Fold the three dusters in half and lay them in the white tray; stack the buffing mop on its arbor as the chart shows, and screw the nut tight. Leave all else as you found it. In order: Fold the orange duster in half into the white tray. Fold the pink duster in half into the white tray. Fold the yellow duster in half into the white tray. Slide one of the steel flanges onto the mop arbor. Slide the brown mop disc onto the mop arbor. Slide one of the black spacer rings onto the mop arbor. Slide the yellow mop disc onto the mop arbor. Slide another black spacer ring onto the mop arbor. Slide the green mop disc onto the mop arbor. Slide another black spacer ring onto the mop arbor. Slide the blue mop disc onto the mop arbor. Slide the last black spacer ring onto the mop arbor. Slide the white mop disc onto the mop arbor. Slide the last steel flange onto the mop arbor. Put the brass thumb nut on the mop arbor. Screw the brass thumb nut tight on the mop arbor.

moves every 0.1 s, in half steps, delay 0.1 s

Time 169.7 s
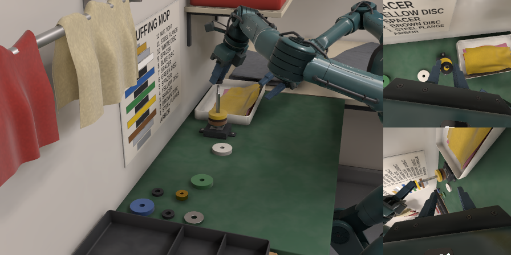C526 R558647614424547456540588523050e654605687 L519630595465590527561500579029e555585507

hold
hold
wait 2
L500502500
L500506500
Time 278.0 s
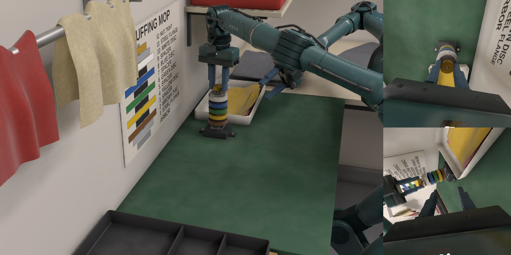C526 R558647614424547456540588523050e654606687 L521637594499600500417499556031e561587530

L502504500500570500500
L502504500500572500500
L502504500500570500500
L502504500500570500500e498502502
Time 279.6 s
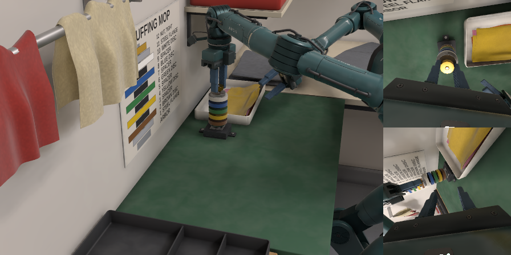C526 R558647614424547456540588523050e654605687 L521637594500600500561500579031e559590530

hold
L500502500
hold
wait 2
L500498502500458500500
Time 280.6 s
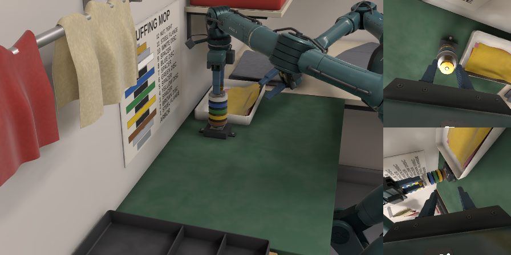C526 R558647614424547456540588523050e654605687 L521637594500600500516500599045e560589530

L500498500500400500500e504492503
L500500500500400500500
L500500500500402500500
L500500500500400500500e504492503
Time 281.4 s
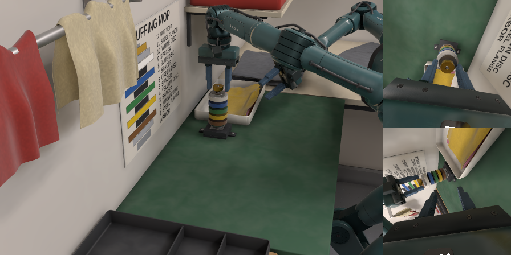C526 R558647614424547456540588523050e654606687 L521637594500600500403500524045e561587531

L500500500500400500500
L500500498500402500500e502492502
L500500498500402500500
L500500500500400500500
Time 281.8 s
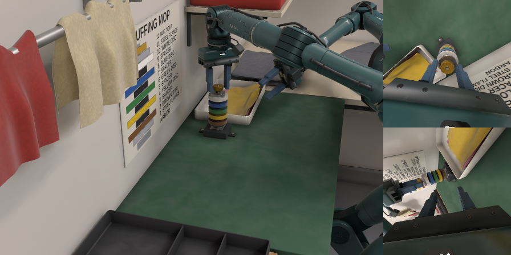C526 R558647614424547456540588523050e654605687 L521637594500600500412500452045e562585531

L500500500500400500500e505492505
L500500500500400500500
L500500500500400500500
L500500500500400500500e505490505
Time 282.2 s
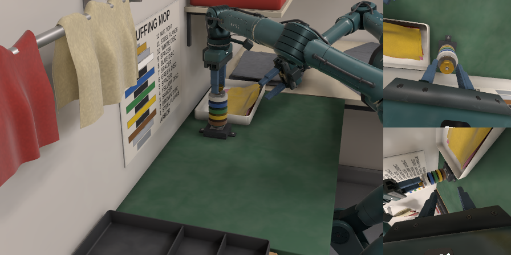C526 R558647614424547456540588523050e654606687 L521637594500600500468500405045e563584532

L500500500500400500500
L500498500500400500500
L500500500500400500500
L500500500500402500500
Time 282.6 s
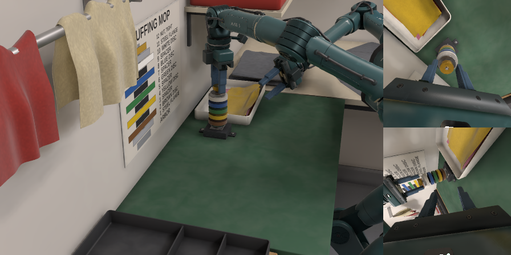C526 R558647614424547456540588523050e654605687 L521637594500600500542500409045e563582532

L500500500500402500500
L500500500500400500500e496504499
L500500500500406500500
L500500500500442500500
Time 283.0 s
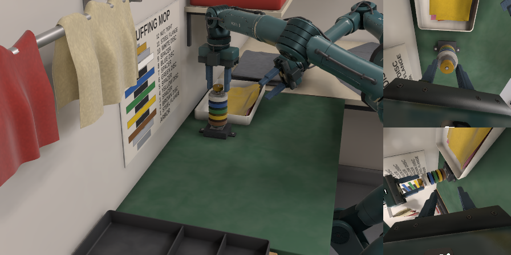C526 R558647614424547456540588523050e654605687 L521637594500600500592500462045e563582532

L500500500
hold
L500500500500500500500
L500500500500500500460
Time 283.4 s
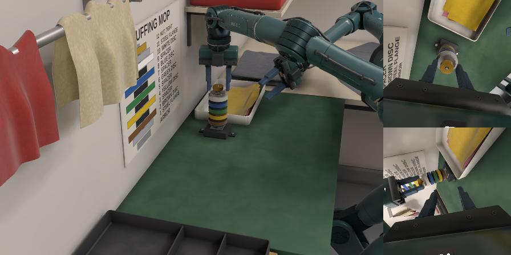C526 R558647614424547456540588523050e654605687 L521637594500600500599500487045e563582532

L500500500500500500460
L500500500500500500460
hold
hold
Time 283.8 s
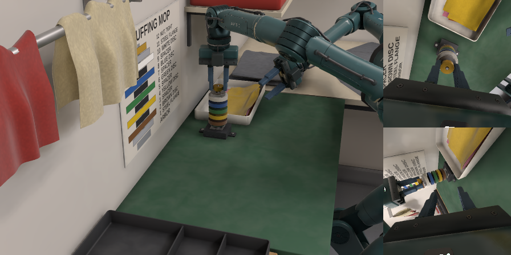C526 R558647614424547456540588523050e654605687 L521637594500600500599500487031e563582532

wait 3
L500500500500534500500
L500500500500570500500
L500500500500582500500
L500500500500582500500e498502500
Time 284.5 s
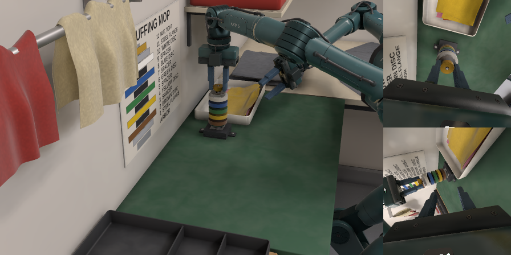C526 R558647614424547456540588523050e654605687 L521637594500600500593500463030e563583532

L500500500500582500500
L500500500500582500500
L500500500500582500500
L500500500500582500500
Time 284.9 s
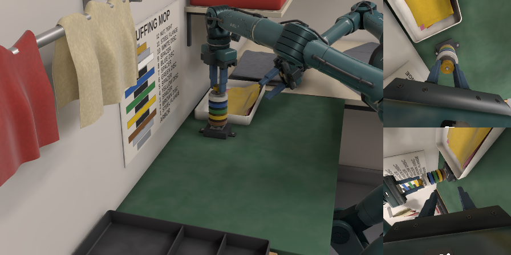C526 R558648614424547456540588523050e654605687 L521637594500600500554500416030e562584532

L500500500500582500500e500502498
L500500500500582500500
L502500500500582500500
L500500500500582498500
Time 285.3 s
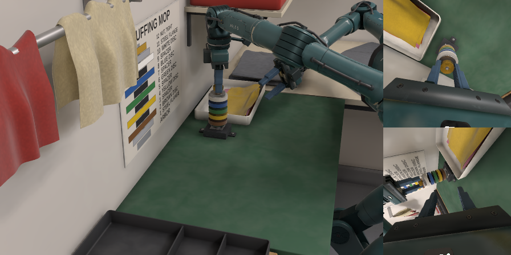C526 R558647614424547456540588523050e654605687 L521637594500600500496500400030e562586531

L500500500500582498500e500502500
L502500500500582500500
L502500500500582500500
L500500500500582498500
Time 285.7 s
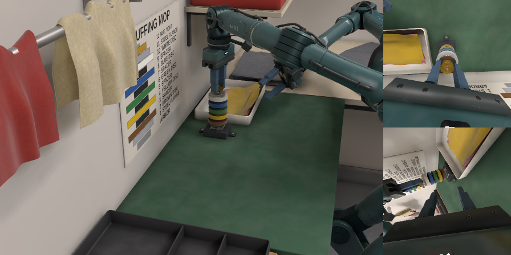C526 R558647614424547456540588523050e654605687 L521637594499600500439499421030e561586531

L500500500500582498500
L502500500500582498500e500502500
L502500500500582498500
L502500500500582498500
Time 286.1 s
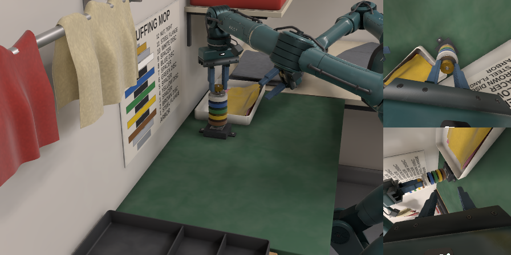C526 R558648614424547456540588523050e654605687 L520637594499600500404499471030e560588530

L502500500500582498500
L502500500500582498500e500502502
L502500500500580498500
L502500500500582498500
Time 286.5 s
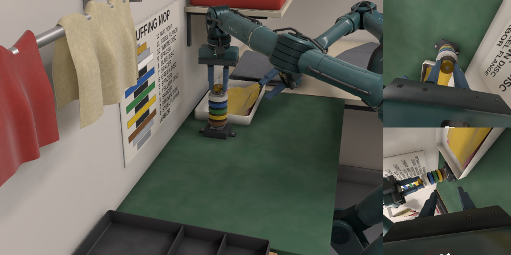C526 R558647614424547456540588523050e654605687 L520637594499600500405499531030e560589530

L502500500498582498500
L502500500498582498500
L502500500500582498500e500500500
L502500498500582498500
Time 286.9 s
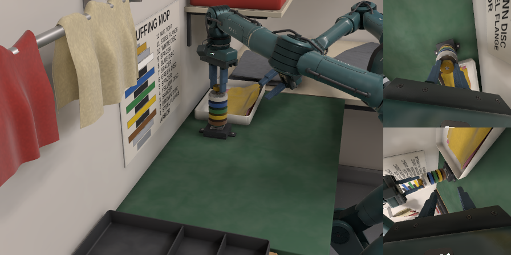C526 R558647614424547456540588523050e654605687 L520637594500600500440500580030e559590530

L502500500500582500500
L502500500498582500500
L500500500498582500500
L500500498500582498500e500502500
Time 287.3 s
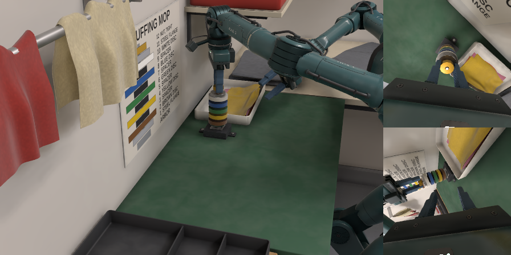C526 R558648614424547456540588523050e654605687 L521637594499600500498500600030e559591530

L500500498500582498500
L502500500500576500500
L502500500498548500500
hold
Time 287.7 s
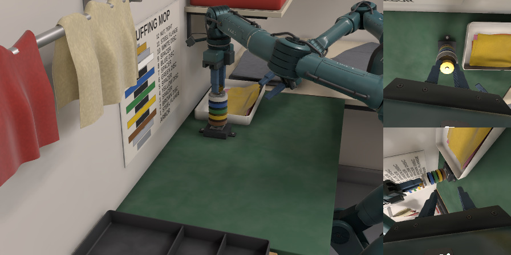C526 R558647614424547456540588523050e654605687 L520637594500600500555500584030e559592530

L500500500500502500500
hold
hold
L502500500500500500514
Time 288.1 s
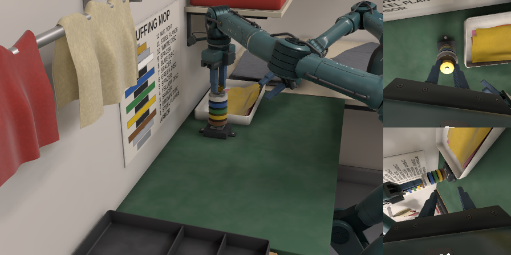C526 R558647614424547456540588523050e654605687 L520637594500600500561500579030e559592530

hold
hold
hold
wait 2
L498500500500458500500e502494502
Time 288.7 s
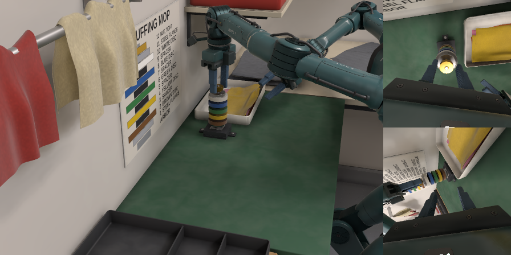C526 R558647614424547456540588523050e654605687 L521637594500600500561500579044e559592530

L498500500500416500500
L500500500500402500500
L502500500500402500500e502492500
L500500500500400500500
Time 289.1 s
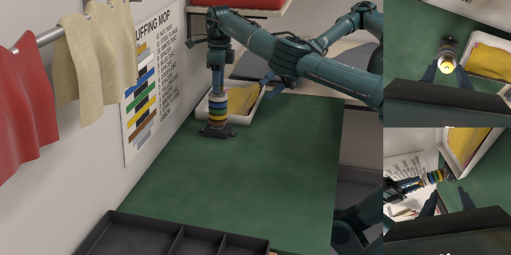C526 R558647614424547456540588523050e654605687 L521637594500600500517500599044e559591530

L500498500500400500500
L500500500500400500500
L500500500498402500500e505492505
L500500500498402500500
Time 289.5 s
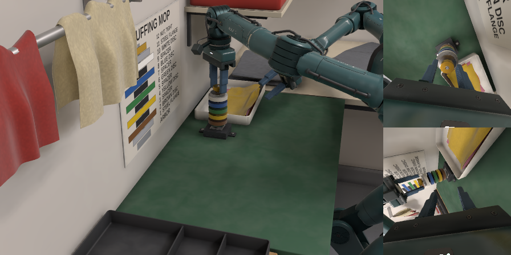C526 R558647614424547456540588523050e654605687 L521637594500600500445500583044e559590530

L500500500500400500500
L500502500500400500500e505492497
L500500500500400500500
L500498500500402500500
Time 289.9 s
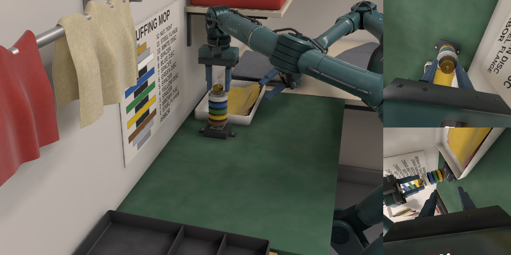C526 R558648614424547456540588523050e654605687 L521638594500600500403500524044e560589530

L500500498500400500500
L500500498500400500500e502492500
L500500500500400500500
L500500502500400500500
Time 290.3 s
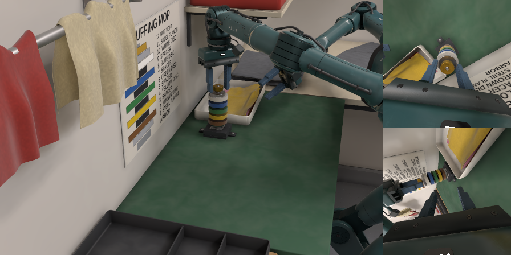C526 R558647614424547456540588523050e654605687 L521637594500600500413500452044e560588530

L500500500500402500500e502492502
L500500500500400500500
L500500500500400500500
L500502500500400500500e504492503
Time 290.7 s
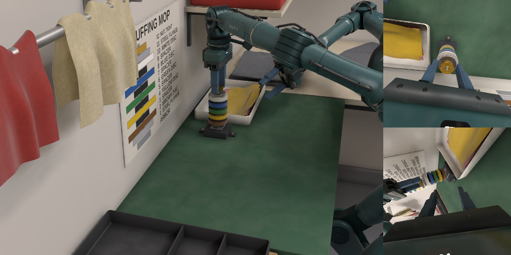C526 R558647614424547456540588523050e654605687 L521637594500600500469500405044e561586531

L500500500500400500500
L500498500500402500500
L500500500500402500500e506490503
L500500500500400500500
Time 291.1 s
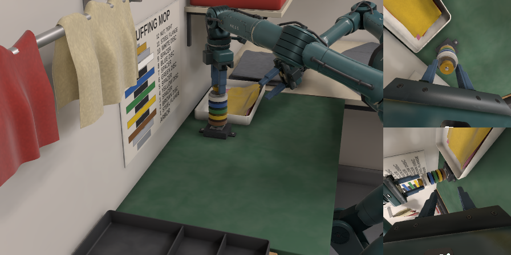C526 R558647614424547456540588523050e654605687 L521637594500600500542500409044e562585531

L500500500498400500500
L500500500498400500500
L500500500500408500500e506490503
L500500498500442502500
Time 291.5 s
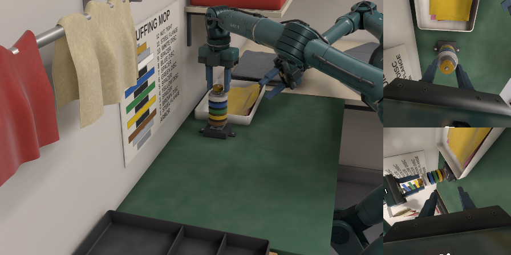C526 R558647614424547456540588523050e654605687 L521637594500600500593499462044e563584532

hold
L500500500
hold
L500500500500500500460
